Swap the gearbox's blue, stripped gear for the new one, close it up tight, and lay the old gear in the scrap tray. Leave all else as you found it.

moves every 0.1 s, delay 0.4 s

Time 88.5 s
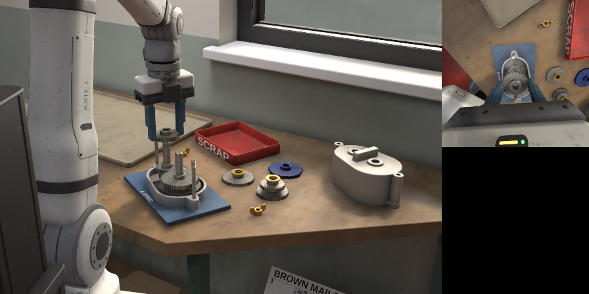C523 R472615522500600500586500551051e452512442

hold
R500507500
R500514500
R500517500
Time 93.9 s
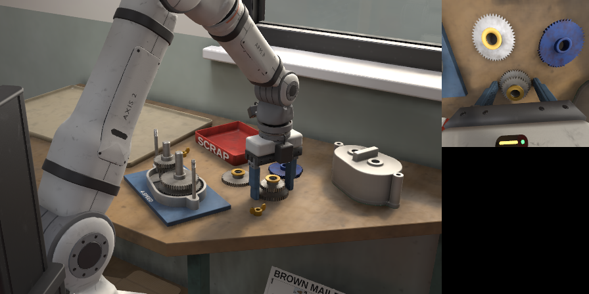C523 R527644517500600500586500551076e481525461

R500500500500500500460
R501500500500500500460
R501500500500500500490
R500500500500500500490
R500500500500500500490
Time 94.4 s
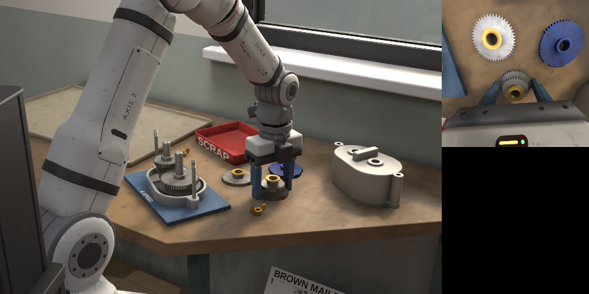C523 R527644517500600500586500551064e481525462

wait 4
R500488499
R498476499
R492464498
R483459497
R474458495
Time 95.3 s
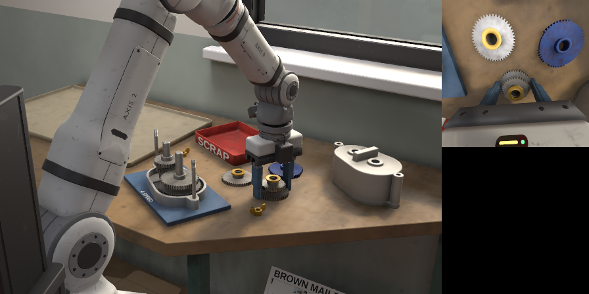C523 R527644517500600500586500551064e481525462

R469460494
R467464493500500500500
R466468493
R464475493
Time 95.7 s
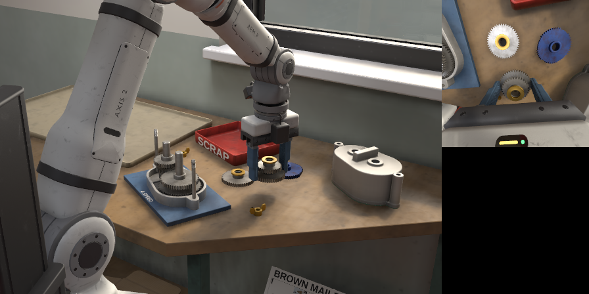C523 R524630516500600500586500551064e474520455

R463482493
R464488493
R465493493
R468496494
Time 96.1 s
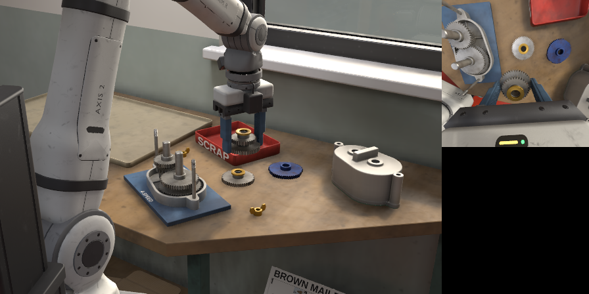C523 R509615514500600500586500551064e462514445

R471497494
R474500495
R477503496
R484508497
